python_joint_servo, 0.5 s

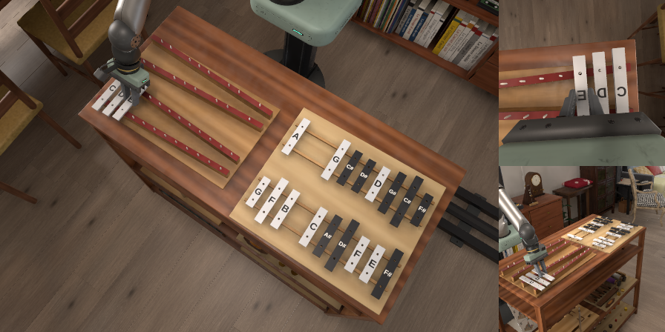R joints 31 41 24 95 -20 30 -1, 652 -135 918, 33 1 -94, 3 -100 0, 22. Torso joints 521. Base. Camera 900 503 1942, -26 -21 -94, -59 81 -2
arm.servo_j([0.542, 0.709, 0.412, 1.650, -0.346, 0.518, -0.019])
arm.gripper.move(0.022)
torso.move(0.521)
base.move(0.000, 0.000, 0.000)

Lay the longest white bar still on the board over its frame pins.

arm.servo_j([0.537, 0.716, 0.406, 1.654, -0.349, 0.506, -0.015])
arm.gripper.move(0.013)
